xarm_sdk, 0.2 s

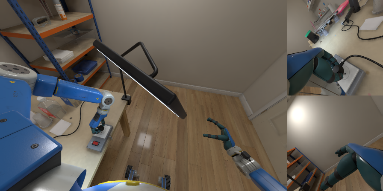R 476 -291 131, 37 93 -9, 93 -37 1, 96, tips 15 -12 123, 21 106 124, 4 106 125. L 360 344 84, 1 1 -100, 93 -37 0, 25, tips 15 -24 125, 22 -65 126, 4 -64 125. Base. Camera 130 16 708, 66 14 -74, 21 -98 0
right.set_servo_cartesian([476.4, -291.2, 130.6, 175.7, -84.8, 72.6])
right.set_gripper_position(850)
right.move_thumb(15.0, -12.0, 123.1)
right.move_index(21.2, 105.6, 124.3)
right.move_middle(4.0, 106.3, 125.3)
left.set_servo_cartesian([359.6, 344.5, 83.5, 179.9, -0.7, 68.2])
left.set_gripper_position(223)
left.move_thumb(15.3, -24.2, 124.7)
left.move_index(21.9, -64.5, 125.5)
left.move_middle(4.1, -64.3, 125.1)
base.move(0.0, 0.0, 0.0)

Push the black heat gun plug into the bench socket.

right.set_servo_cartesian([476.3, -291.2, 130.7, 175.7, -84.8, 72.7])
left.set_servo_cartesian([357.3, 346.0, 80.4, 179.7, -2.4, 70.1])
left.set_gripper_position(94)
left.move_thumb(18.6, -42.1, 120.6)
left.move_index(20.9, -53.2, 121.8)
left.move_middle(4.0, -60.0, 123.6)
